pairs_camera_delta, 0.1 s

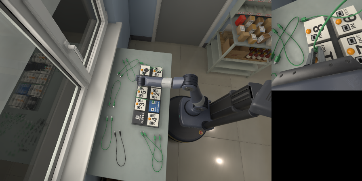R 64 -122 1238, 8 -22 97, 99 12 -5, 12. Base. Camera 1935, -1 -38 -93

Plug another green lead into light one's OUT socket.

position x=+1 y=+0 z=+2 rotation rx=-0.6 ry=+0.4 rz=-0.1 grip=+20 | base forward=+0 left=+0 turn_left=+0.0
